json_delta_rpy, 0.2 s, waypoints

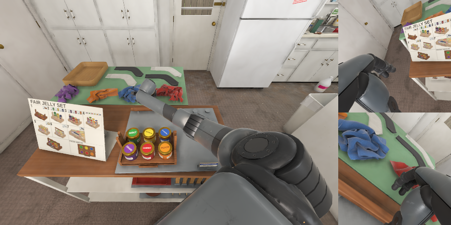R 738 -322 103, -2 -1 -100, 83 -55 -1, 71, tips 16 3 123, 28 90 124, 6 91 124, -13 40 66. L 416 421 445, 0 0 -100, -100 0 0, 96, tips 17 13 122, 29 -106 123, 6 -107 125, -18 -107 121. Base. Head -35 46. Camera 116 -46 691, 57 -40 -72, -57 -82 0

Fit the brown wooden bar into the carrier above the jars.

{"right": {"position": {"x": 0.1, "y": 1.1, "z": -14.2}, "rotation": {"roll": 0.0, "pitch": -0.2, "yaw": 0.0}, "grip": 0.75, "thumb": {"thumb_x": 0.1, "thumb_y": 0.0, "thumb_z": 0.0}, "index": {"index_x": -0.4, "index_y": 0.2, "index_z": 0.0}, "middle": {"middle_x": 0.0, "middle_y": -0.2, "middle_z": 0.0}, "ring": {"ring_x": -0.1, "ring_y": 0.1, "ring_z": -0.3}}, "left": {"position": {"x": 0.1, "y": 0.0, "z": -0.1}}, "head": {"pan": 0.1, "tilt": 0.0}}
